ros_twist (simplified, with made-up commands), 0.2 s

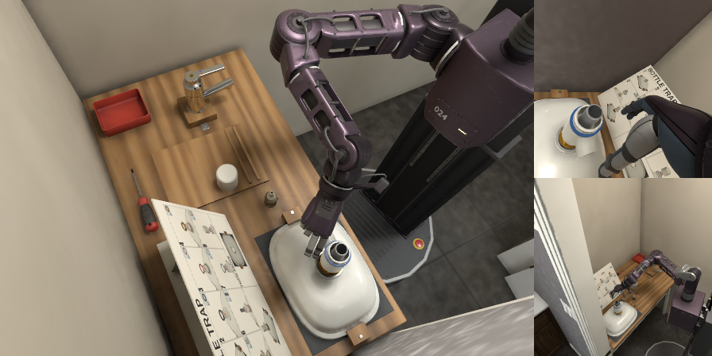R 504 1 231, 1 3 -100, 91 41 2, 78, tips 12 -6 105, 20 85 105, 5 85 105, -8 34 54, -19 34 49. Camera 791 102 1021, -32 -31 -90, -77 63 6

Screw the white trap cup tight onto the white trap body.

twist: {linear: {x: 0.066, y: -0.254, z: -0.095}, angular: {x: -0.01, y: 0.02, z: -0.07}}
gripper: {position: 0.078}
thumb: {thumb_x: 0.000, thumb_y: 0.000, thumb_z: 0.000}
index: {index_x: 0.000, index_y: 0.000, index_z: 0.000}
middle: {middle_x: 0.000, middle_y: 0.000, middle_z: 0.000}
ring: {ring_x: 0.000, ring_y: 0.000, ring_z: 0.005}
little: {little_x: 0.002, little_y: 0.000, little_z: 0.005}
